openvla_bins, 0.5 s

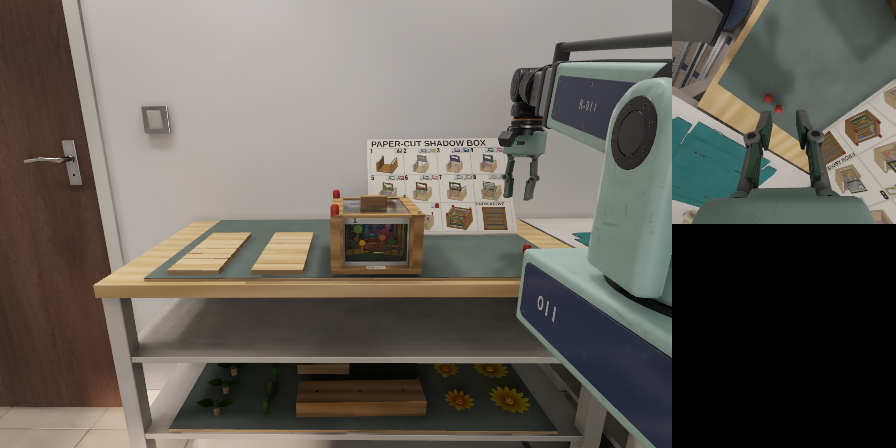R 414 -72 821, 0 97 26, -69 -18 70, 31. Base. Camera 1108, -1 -97 -25

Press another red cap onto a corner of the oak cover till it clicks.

152 195 141 128 128 128 83 128 128 128
